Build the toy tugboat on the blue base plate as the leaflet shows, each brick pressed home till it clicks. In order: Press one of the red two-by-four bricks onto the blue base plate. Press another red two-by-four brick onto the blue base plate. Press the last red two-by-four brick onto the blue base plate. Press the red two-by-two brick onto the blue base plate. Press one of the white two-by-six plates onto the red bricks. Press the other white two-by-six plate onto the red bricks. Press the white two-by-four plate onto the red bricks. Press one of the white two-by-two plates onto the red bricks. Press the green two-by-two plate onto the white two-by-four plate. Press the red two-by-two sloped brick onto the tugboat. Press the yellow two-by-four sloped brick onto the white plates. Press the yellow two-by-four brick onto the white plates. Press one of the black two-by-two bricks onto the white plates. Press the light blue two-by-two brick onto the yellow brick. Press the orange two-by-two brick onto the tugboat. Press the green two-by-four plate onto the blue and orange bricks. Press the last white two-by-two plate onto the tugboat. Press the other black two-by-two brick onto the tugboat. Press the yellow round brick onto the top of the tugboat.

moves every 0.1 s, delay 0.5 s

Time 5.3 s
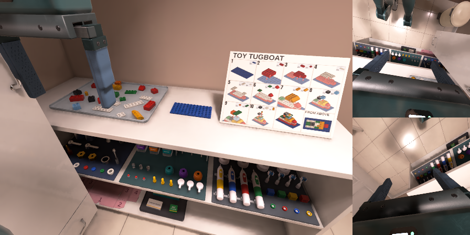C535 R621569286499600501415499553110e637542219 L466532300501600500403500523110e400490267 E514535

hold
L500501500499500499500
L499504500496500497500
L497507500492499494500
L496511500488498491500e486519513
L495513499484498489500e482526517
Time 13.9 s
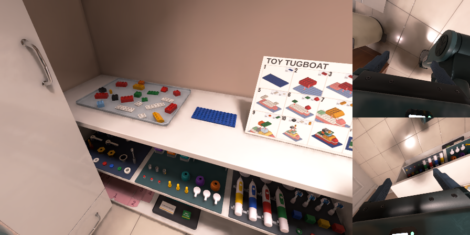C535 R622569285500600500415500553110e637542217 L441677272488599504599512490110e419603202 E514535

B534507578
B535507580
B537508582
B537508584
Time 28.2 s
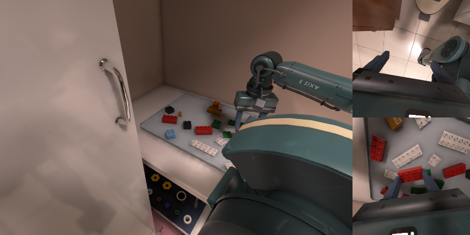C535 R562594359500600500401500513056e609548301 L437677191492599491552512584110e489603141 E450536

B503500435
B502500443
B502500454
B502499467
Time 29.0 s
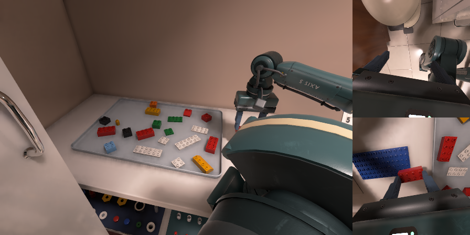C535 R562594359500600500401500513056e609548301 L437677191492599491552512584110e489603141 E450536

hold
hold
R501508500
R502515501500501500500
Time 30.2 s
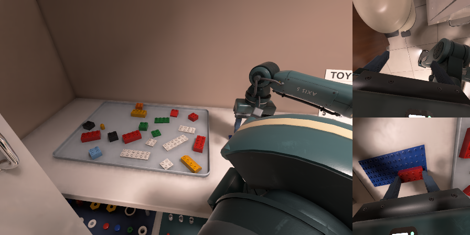C535 R563602359500600500401500514056e609548300 L437677191492599491552512584110e489603141 E450536

R500501499
R501501498
R501504499
R501508500e501504498
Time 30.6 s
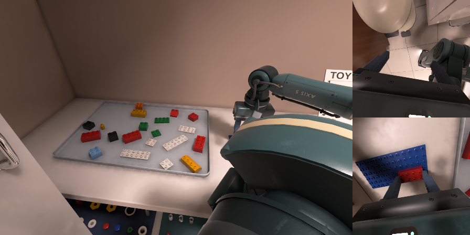C535 R563604360500600500401500514056e609548300 L437677191492599491552512584110e489603141 E450536

R501511500
R501515500
R502516499
R502519499
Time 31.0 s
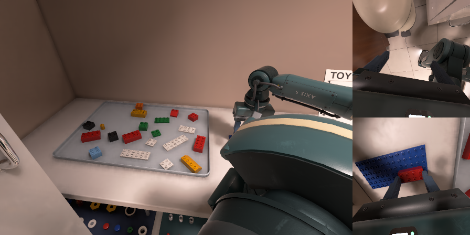C535 R563604359500600500401500514056e610547300 L437677191492599491552512584110e489603141 E450536

R502519499499501500500
hold
hold
R501510499
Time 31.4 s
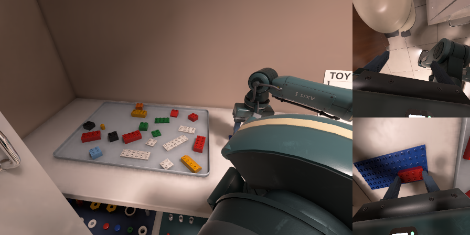C535 R564605360500600501401500514057e610548300 L437677192492599491552512584110e490603142 E450536

R500502499498501500510
R500500499498500500506
R500500500
hold
R500499500
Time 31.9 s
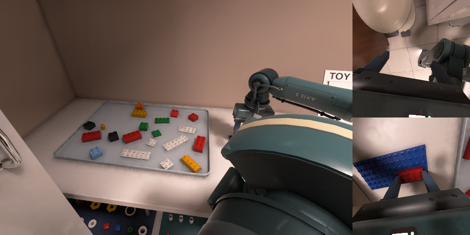C535 R564605360499600502401499514056e610548300 L437678192492599492552511584110e490603142 E450536

R500492500e500502500
R496484501e499503503
R480483501500497499500
R461487502500494499500
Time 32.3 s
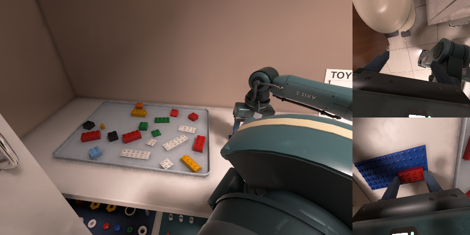C535 R563604359499600500401499514063e610548299 L437677191492599491552512584110e489602141 E450536

R450493502500492500500
R446496503500490500500
R445498503500490500500
R445500502500490500500
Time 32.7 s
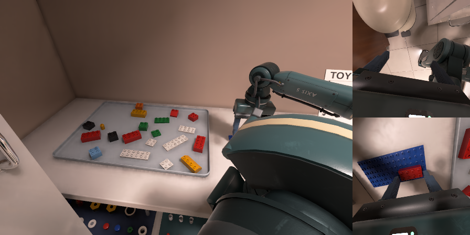C535 R562600359499600500401500514062e609549300 L437677191492599491552512584110e489603141 E450536

R445500502500490501500
R445500503500489501500
R445501503500489500500
R444501503500490500500
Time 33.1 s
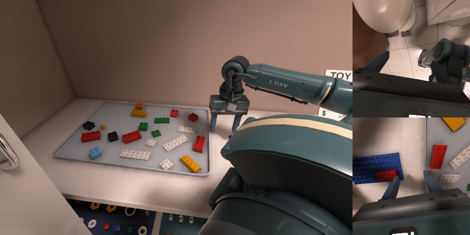C535 R540597360501600500400501501062e603547315 L437677191492599491552512584110e489603141 E450536

R445500503500490501500
R445500502500490501500
R445501502500490500500e450497523 Le500501500
R445502503501490500500
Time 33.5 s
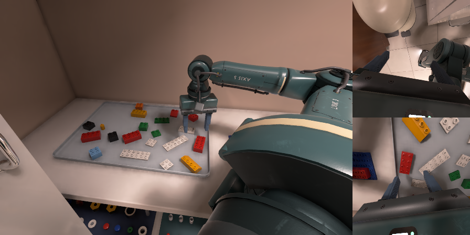C535 R516597361500600500401500485062e589546332 L437677191492599491552512584110e489603141 E450536

R445501504501490501500
R446503502500490501500
R451505502500490500500
R459507502500492500500
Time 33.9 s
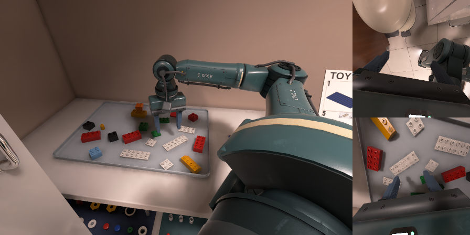C535 R492597362500600499404500471062e568547346 L437677191492599491552512584110e489603141 E450536

R477505501
R493502501501499501500
hold
hold
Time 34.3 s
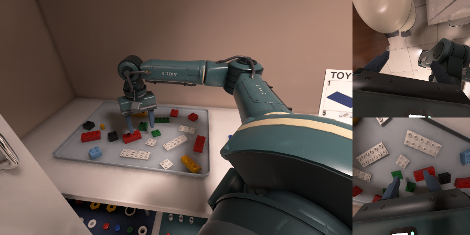C535 R468598363500600500410500456062e546546352 L437677191492599491552512584110e489603141 E450536

R501505500
R501511500
R501512500
R501510500
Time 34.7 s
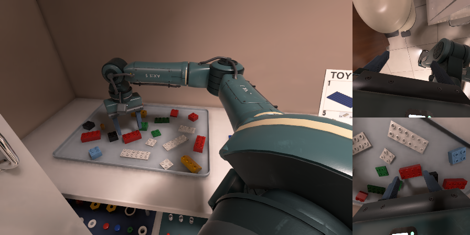C535 R460599363500600500413500452062e534546353 L437677191492599491552512584110e489603141 E450536

R501507500
R500504500
hold
R500500500500500500483
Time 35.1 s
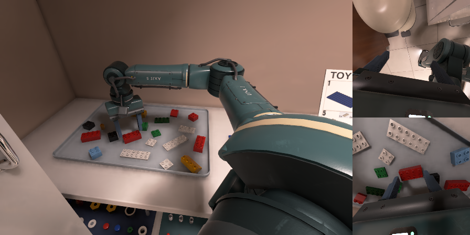C535 R460602363500600500412500452062e535547353 L437677191492599491552512584110e489603141 E450536

hold
hold
hold
hold
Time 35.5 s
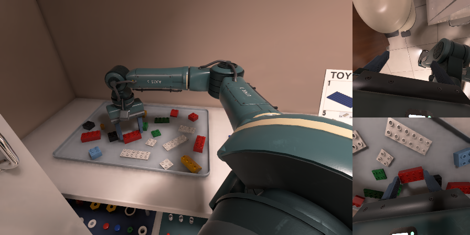C535 R460605363500600500412500452062e535548353 L437677191492599491552512584110e489603141 E450536

hold
R500493500
R502485500
R517478498500503500500
R534478496499506500500
R547483494499509500500
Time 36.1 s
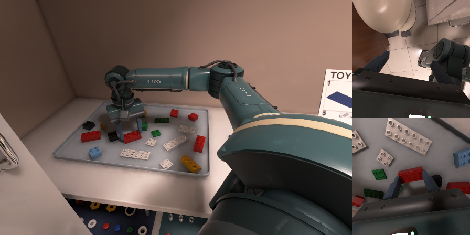C535 R460605363500600500412500452056e535548353 L437677191492599491552512584110e489603141 E450536

R553490493500510500500
R555495493500510499500
R555497493499510499500
R555499493499510499500
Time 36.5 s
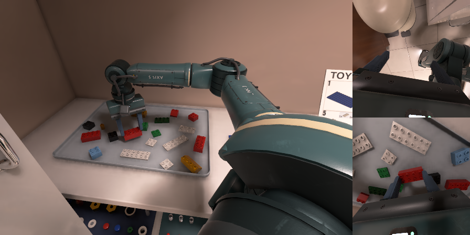C535 R463599363500600501412500453056e538547353 L437677191492599491552512584110e490603141 E450536

R556500493500510500500
R555500493500510500500
R555500493500510499500
R555500493500510499500e543504461 Le499500500
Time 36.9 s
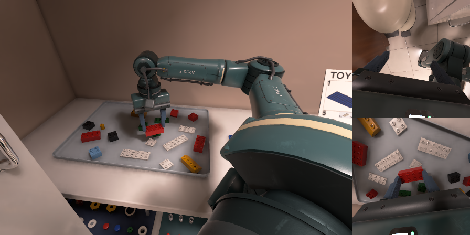C535 R482594361499600501407500464056e560546349 L437677191492599491552512584110e489603141 E450536

R555500493499510500500e540506458
R555501493499510500500e537506454
R555501493500510499500e532503453
R554503493500510499500e527504452
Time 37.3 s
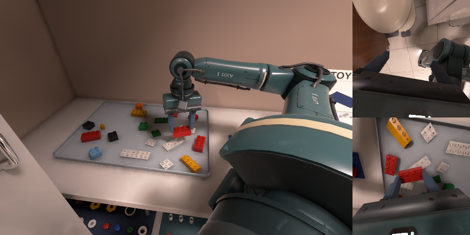C535 R509594357499600500402499481056e582546338 L437677191492599491552512584110e489603141 E450536

R554505493500510499500e523505451
R548508494500509500500e516503458
R539509495500508500500e510502467
R523506497
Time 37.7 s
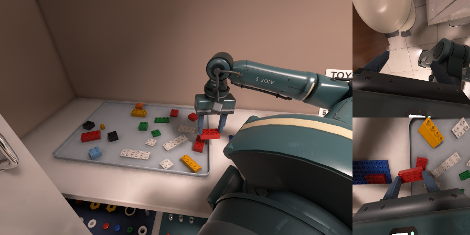C535 R533594355499600500400499496056e600548319 L437677191492599491552512584110e489602141 E450536

hold
hold
hold
hold
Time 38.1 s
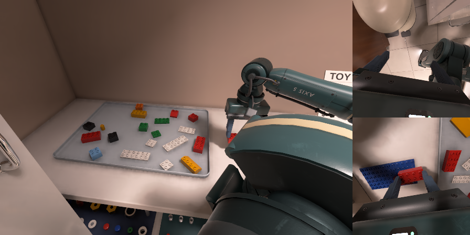C535 R554596352500600500400499509056e610550299 L437678191492599491552512584110e489603141 E450536

hold
R500505499
R501511498499501500500
R501512499
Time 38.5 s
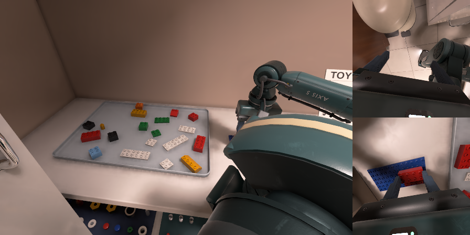C535 R562598351500600500401500514056e611550294 L437677191492599491552512584110e489602141 E450536

R500509501500500500500
R500507501
R500506500
R501503500
hold
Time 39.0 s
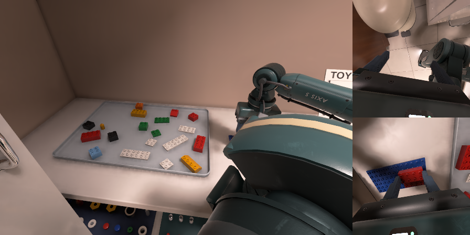C535 R562600351500600500401500515056e611550294 L437677191492599491552512584110e489602141 E450536

R500500500
R499501501
R499504501
R500507500
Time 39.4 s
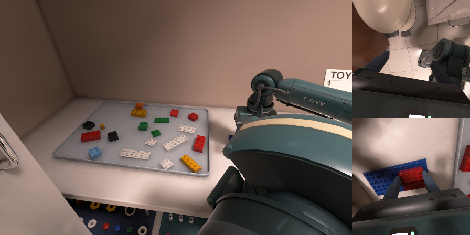C535 R562603351500600500401500515056e611549294 L437677191492599491552512584110e489602141 E450536

R501510499
R501513499e501504497
R501515499e500504499
R502515499e499503501
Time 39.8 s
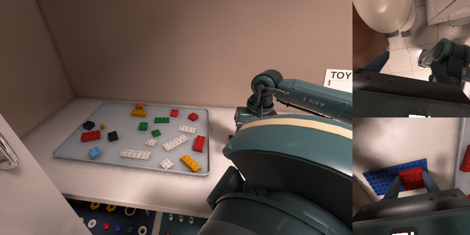C535 R562604351500600500401500515056e611549294 L437677191492599491552512584110e489603141 E450536

R502516499
hold
hold
R501508499
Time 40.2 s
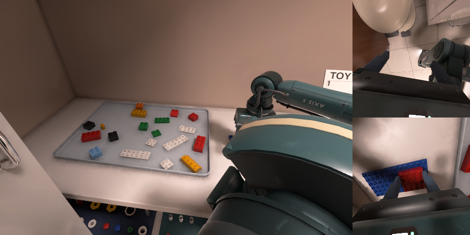C535 R562605351500600501401500515057e611550294 L437677192492599491552512584110e489603141 E450536

R500501500498500499510
R500500500498500499506
hold
R500500499500500500500
R500499500
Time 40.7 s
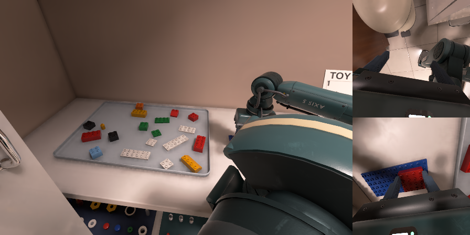C535 R562604352500600501401499515056e611550294 L437677192492599491552512584110e490603141 E450536

R500492500
R497484500
R480483502500504500500e494500519
R461487505500508500500e488500536
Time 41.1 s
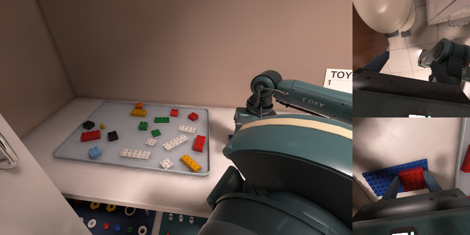C535 R562604351500600500401500515062e611550294 L437677191492599491552512584110e489602141 E450536

R449492506500511500500e483499545
R446496505500512500468
R445498505500513500500
R444500505500513500500
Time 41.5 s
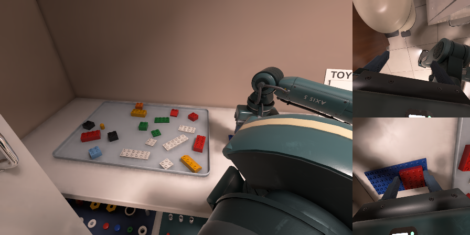C535 R562602351500600500401500515062e611549294 L437677191492599491552512584110e489602141 E450536

R444500506500513500500
R445500506501513500500
R445500505501513501500
R445501505500513501500
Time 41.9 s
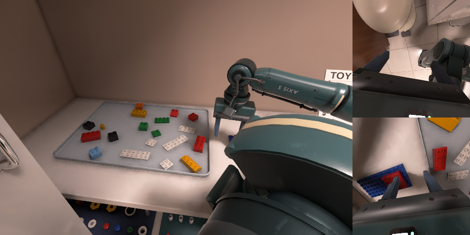C535 R545597353500600500404500527062e604549312 L437677191492599491552512584110e489602141 E450536

R444501506500513500500
R444500506501513500500
R445500505501513500500e449495523 Le500500499
R445500505500513501500
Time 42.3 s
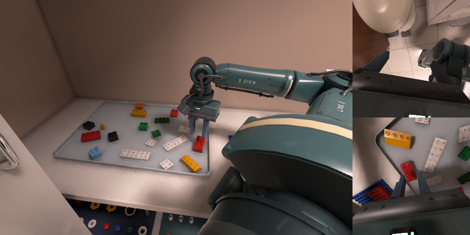C535 R518597355501600500412501547030e589547332 L437677191492599491552512584110e489603141 E450536

R444500506501513501500
R445501506501513500500
R445500506501513500500
R444500506500513501500
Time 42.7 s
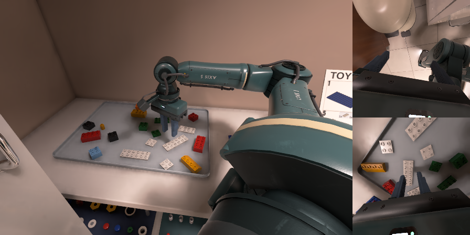C535 R493597357500600500423501563030e567546346 L437677191492599491552512584110e489603141 E450536

R445501506500512501500
R445501506501512500500
R444502506501513500500
R446504506501513501500
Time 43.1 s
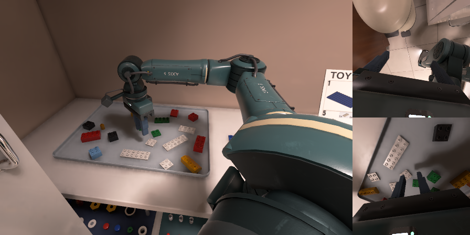C535 R469597359501600500437501577030e544544353 L437677191492599491552512584110e489602141 E450536

R451506505501511501500
R460506505501509501500
R477504504501505500500
R493502503
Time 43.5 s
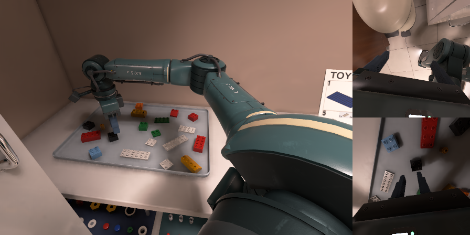C535 R445597362501600499452501588030e519544351 L437677191492599491552512584110e489603141 E450536

hold
R501501501500500501500
hold
R500500500
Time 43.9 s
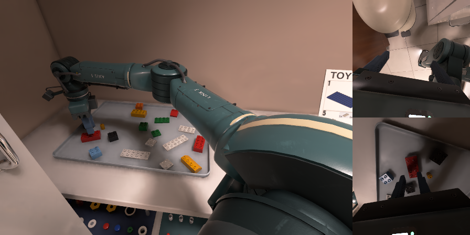C535 R426598363500600500466501594030e496545342 L437677191492599491552512584110e489603141 E450536

R500501500
R500505499
R501511499
R501512500
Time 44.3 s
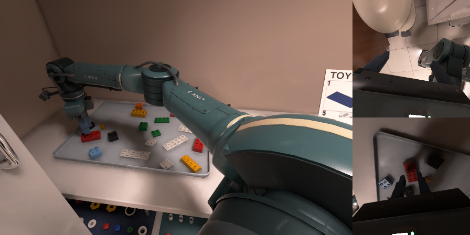C535 R422599364500600500469500595030e494546341 L437677191492599491552512584110e489603141 E450536

R501510500
R500507500500501500500
R500504500
hold
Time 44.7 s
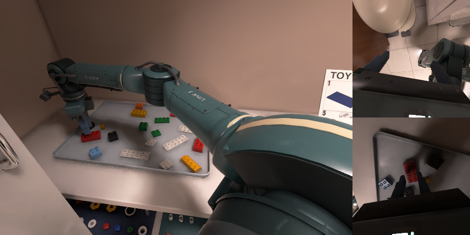C535 R422600364500600500469500595030e494546341 L437677191492599491552512584110e489603141 E450536

hold
R500500500500500500483
hold
hold
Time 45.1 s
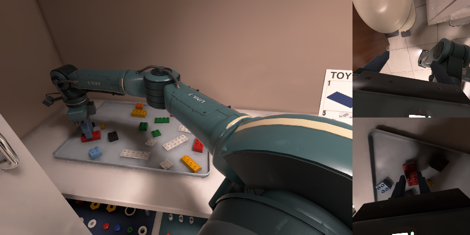C535 R422604363500600500470500595030e494548341 L437677191492599491552512584110e489603141 E450536

hold
hold
hold
R500493500
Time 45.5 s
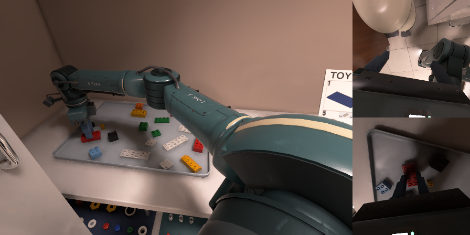C535 R422605363500600500470500595025e494548341 L437677191492599491552512584110e489603141 E450536

R503485500
R517478499500501500500
R533477499500503500500
R546483498500504500500e550489522
R552490497499504499500
R554495497499504499500
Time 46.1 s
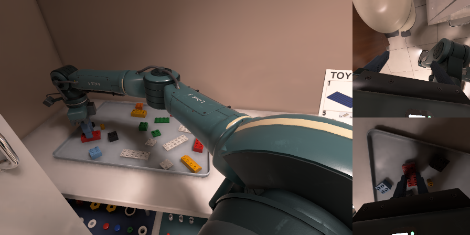C535 R422604363500600500470500595024e494548341 L437677191492599491552512584110e489602141 E450536

R554497497499504500500
R555499497499505500500
R555500498499505499500
R554500498500504499500
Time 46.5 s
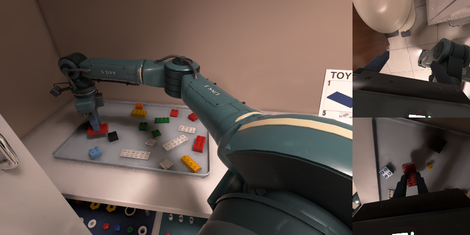C535 R435595363499600501474499596024e509543348 L437677191492599491552512584110e489603141 E450536

R554500497500504499500
R554500497500505500500
R554500497499505500500
R554500497499504499500
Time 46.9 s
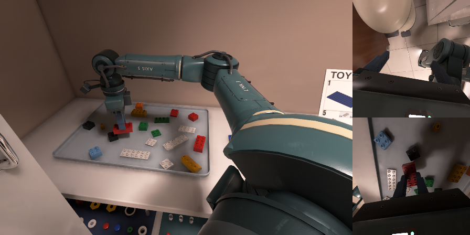C535 R458593362499600500480500598024e533543353 L437677191492599491552512584110e489602141 E450536

R554500498500504499500
R554500498500505500500
R554500497499505500500
R553500497499504499500
